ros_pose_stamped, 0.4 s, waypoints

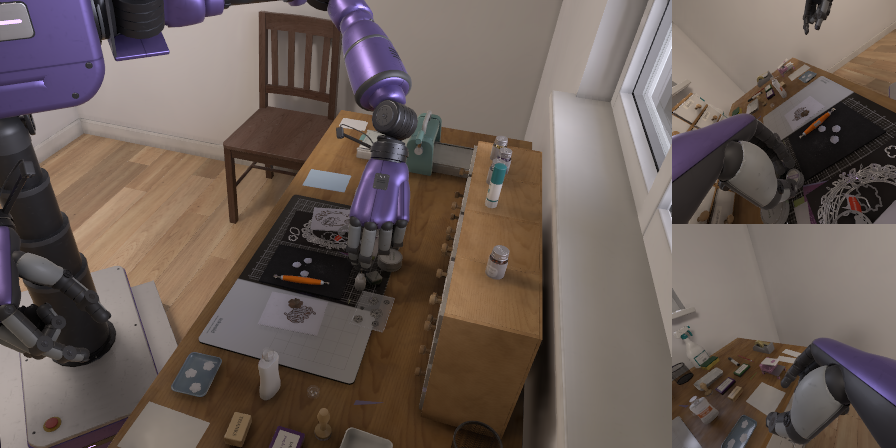R 619 76 921, 36 64 -68, 85 -52 -4, 37, tips 27 38 218, 26 126 219, 11 76 130, -17 70 116, -37 68 104. L 532 716 805, 0 0 -100, -76 65 0, 23, tips 26 -57 218, 41 -106 220, 11 -106 219, -17 -70 115, -37 -68 105. Camera 1391 147 1684, -69 39 -61, 47 88 4
right_pose: {position: {x: 0.6193, y: 0.0761, z: 0.9208}, orientation: {x: -0.803, y: -0.444, z: -0.339, w: 0.209}}
right_gripper: {position: 0.0366}
right_thumb: {thumb_x: 0.0267, thumb_y: 0.0382, thumb_z: 0.2177}
right_index: {index_x: 0.0264, index_y: 0.1263, index_z: 0.2189}
right_middle: {middle_x: 0.0111, middle_y: 0.0757, middle_z: 0.1296}
right_ring: {ring_x: -0.0172, ring_y: 0.0703, ring_z: 0.1157}
right_little: {little_x: -0.0372, little_y: 0.0682, little_z: 0.1043}
left_pose: {position: {x: 0.5319, y: 0.7158, z: 0.8049}, orientation: {x: 0.416, y: -0.909, z: 0.001, w: 0.001}}
left_gripper: {position: 0.0229}
left_thumb: {thumb_x: 0.0261, thumb_y: -0.0572, thumb_z: 0.2176}
left_index: {index_x: 0.0414, index_y: -0.1063, index_z: 0.2196}
left_middle: {middle_x: 0.0109, middle_y: -0.1064, middle_z: 0.2191}
left_ring: {ring_x: -0.0173, ring_y: -0.0702, ring_z: 0.1152}
left_little: {little_x: -0.0372, little_y: -0.0684, little_z: 0.1045}

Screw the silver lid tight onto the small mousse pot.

right_pose: {position: {x: 0.6194, y: 0.0761, z: 0.9203}, orientation: {x: -0.802, y: -0.444, z: -0.339, w: 0.209}}
right_gripper: {position: 0.0367}
right_thumb: {thumb_x: 0.0266, thumb_y: 0.0384, thumb_z: 0.2177}
right_index: {index_x: 0.0261, index_y: 0.1261, index_z: 0.2188}
right_middle: {middle_x: 0.0110, middle_y: 0.0759, middle_z: 0.1297}
right_ring: {ring_x: -0.0172, ring_y: 0.0702, ring_z: 0.1157}
right_little: {little_x: -0.0368, little_y: 0.0683, little_z: 0.1042}
left_pose: {position: {x: 0.5297, y: 0.7149, z: 0.8432}, orientation: {x: 0.424, y: -0.906, z: 0.001, w: 0.001}}
left_gripper: {position: 0.0232}
left_thumb: {thumb_x: 0.0263, thumb_y: -0.0579, thumb_z: 0.2174}
left_index: {index_x: 0.0413, index_y: -0.1068, index_z: 0.2197}
left_middle: {middle_x: 0.0108, middle_y: -0.1060, middle_z: 0.2192}
left_ring: {ring_x: -0.0173, ring_y: -0.0696, ring_z: 0.1146}
left_little: {little_x: -0.0374, little_y: -0.0685, little_z: 0.1048}
